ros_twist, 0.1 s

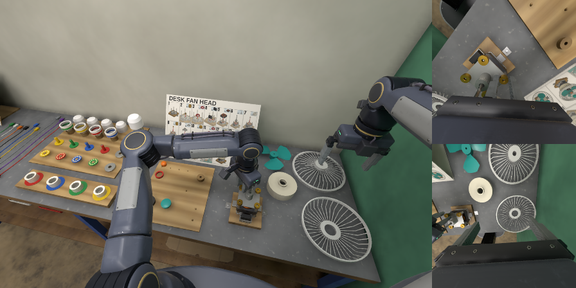R 465 -281 284, 0 0 -100, -1 -100 0, 110. L 441 -4 111, 0 0 -100, 75 66 0, 23. Base. Camera 53 15 713, 69 14 -71, 19 -98 0

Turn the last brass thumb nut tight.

right_twist: {linear: {x: 0.000, y: 0.000, z: 0.000}, angular: {x: 0.00, y: 0.00, z: 0.00}}
right_gripper: {position: 0.110}
left_twist: {linear: {x: -0.003, y: -0.009, z: 0.000}, angular: {x: 0.00, y: 0.00, z: 0.00}}
left_gripper: {position: 0.033}
cmd_vel: {linear: {x: 0.000, y: 0.000}, angular: {z: 0.00}}
